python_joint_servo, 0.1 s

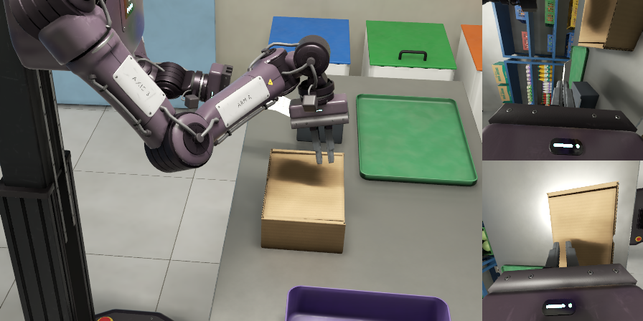R joints 34 2 -62 81 59 -109 90, 499 -2 148, 18 -17 -97, -98 0 -19, 12. L joints -24 48 -60 118 69 1 -67, 354 202 158, 99 0 -16, -16 0 -99, 0. Torso joints 892. Base. Camera 456 -1210 944, -9 83 -56, 99 10 0
right.servo_j([0.600, 0.029, -1.087, 1.416, 1.031, -1.905, 1.566])
right.gripper.move(0.012)
left.servo_j([-0.420, 0.841, -1.054, 2.052, 1.208, 0.010, -1.164])
left.gripper.move(0.000)
torso.move(0.892)
base.move(0.000, 0.000, 0.000)

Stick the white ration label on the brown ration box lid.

right.servo_j([0.603, 0.029, -1.088, 1.416, 1.030, -1.909, 1.567])
left.servo_j([-0.348, 0.660, -1.107, 2.018, 1.192, -0.020, -1.316])
torso.move(0.890)
